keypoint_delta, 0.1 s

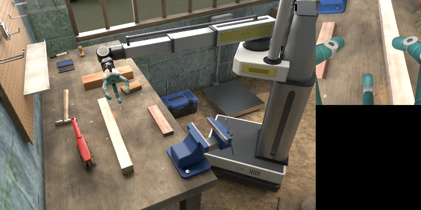R -230 673 961, 33 50 -80, -88 47 -6, 80, tips 0 -48 146, 42 24 146, -42 23 146. Camera 1688, -4 61 79, 100 7 0

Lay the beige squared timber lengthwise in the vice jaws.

R474501490482473476516528525t500500500i500500500m500500500
